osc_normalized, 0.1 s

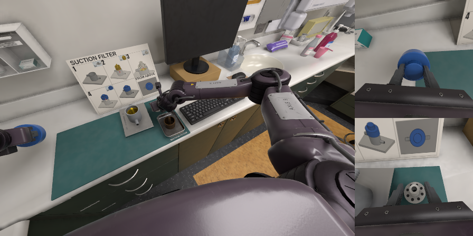R 634 -43 47, 71 19 -68, 26 -97 1, 50. L 473 439 183, 63 33 -71, 19 -94 -27, 43. Base. Camera 128 -19 549, 59 -17 -79, -28 -96 0

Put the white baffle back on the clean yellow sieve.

[0.000, 0.000, 0.000, 0.000, 0.000, 0.000, 0.10, 0.000, 0.000, 0.000, 0.000, 0.000, 0.000, 0.40, 0.000, 0.000, 0.000]
